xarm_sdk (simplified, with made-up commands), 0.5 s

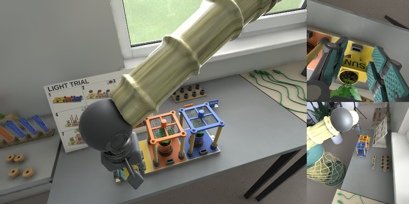R 704 162 101, 12 -7 -99, 43 90 -1, 43. Base. Camera 491 210 517, 61 -44 -66, -64 -77 -8
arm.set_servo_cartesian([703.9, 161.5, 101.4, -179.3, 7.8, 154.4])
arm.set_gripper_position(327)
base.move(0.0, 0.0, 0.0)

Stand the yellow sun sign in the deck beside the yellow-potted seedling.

arm.set_servo_cartesian([703.8, 161.3, 84.1, -179.8, 8.0, 154.3])
arm.set_gripper_position(313)
base.move(-0.1, 0.0, 0.0)
